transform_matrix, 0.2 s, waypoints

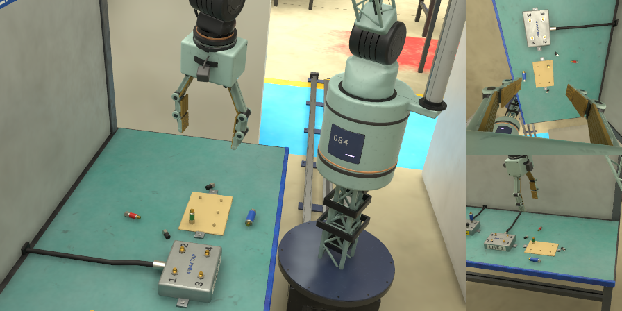R 790 -79 1170, -11 -12 -99, 26 -96 8, 124. Base. Camera 1625 582 1771, -69 -49 -53, -60 80 5
matrix: 0.960 0.258 -0.109 0.790 0.246 -0.962 -0.115 -0.079 -0.135 0.084 -0.987 1.170; gripper: 0.124
base: 0.000 0.000 0.000

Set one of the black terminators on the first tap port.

matrix: 0.907 0.395 -0.148 0.807 0.362 -0.909 -0.205 -0.087 -0.216 0.132 -0.968 1.147; gripper: 0.092
